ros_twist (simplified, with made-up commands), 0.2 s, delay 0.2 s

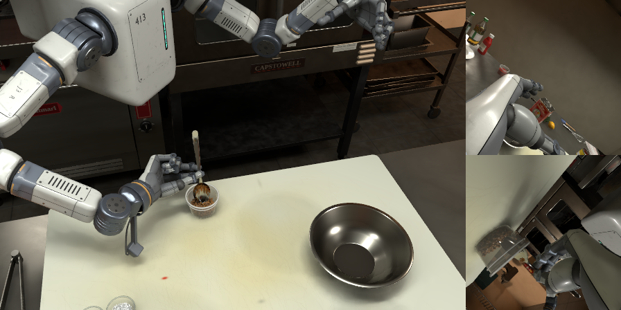R 326 -173 106, 60 80 -4, -76 56 -32, 0, tips 16 39 124, 24 51 125, 6 52 125, -11 43 56, -22 42 51. L 530 82 392, -10 -99 -13, -99 12 -11, 96, tips 15 12 123, 21 -106 124, 4 -106 125, -13 -107 122, -28 -104 102. Camera 718 -714 785, -35 64 -69, 87 50 1

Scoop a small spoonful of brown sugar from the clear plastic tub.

right_twist: {linear: {x: -0.019, y: 0.018, z: -0.030}, angular: {x: -0.57, y: -0.50, z: -0.02}}
right_gripper: {position: 0.000}
right_thumb: {thumb_x: 0.000, thumb_y: 0.000, thumb_z: 0.000}
right_index: {index_x: 0.000, index_y: 0.000, index_z: 0.000}
right_middle: {middle_x: 0.000, middle_y: 0.000, middle_z: 0.000}
right_ring: {ring_x: 0.000, ring_y: 0.000, ring_z: 0.000}
right_little: {little_x: 0.000, little_y: 0.000, little_z: 0.000}
left_twist: {linear: {x: 0.000, y: 0.000, z: 0.000}, angular: {x: 0.00, y: 0.00, z: 0.00}}
left_gripper: {position: 0.096}
left_thumb: {thumb_x: 0.000, thumb_y: 0.000, thumb_z: 0.000}
left_index: {index_x: 0.000, index_y: 0.000, index_z: 0.000}
left_middle: {middle_x: 0.000, middle_y: 0.000, middle_z: 0.000}
left_ring: {ring_x: 0.000, ring_y: 0.000, ring_z: 0.000}
left_little: {little_x: 0.000, little_y: 0.000, little_z: 0.000}
